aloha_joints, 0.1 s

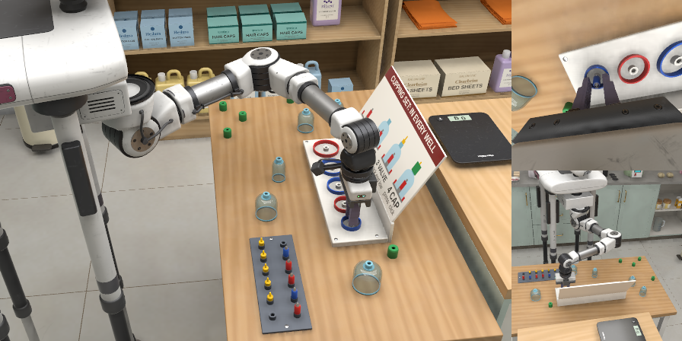R joints -20 97 89 100 83 89 113, 685 -260 43, 0 0 -100, 22 98 0, 22. Torso joints 539. Base. Camera 163 -1193 991, 24 76 -61, 95 -31 -2
[-0.350, 1.692, 1.555, 1.746, 1.449, 1.561, 1.966, 0.20, 0.539, 0.000, 0.000, 0.000]

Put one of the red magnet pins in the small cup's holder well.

[-0.350, 1.697, 1.549, 1.745, 1.444, 1.565, 1.966, 0.20, 0.539, 0.000, 0.000, 0.000]
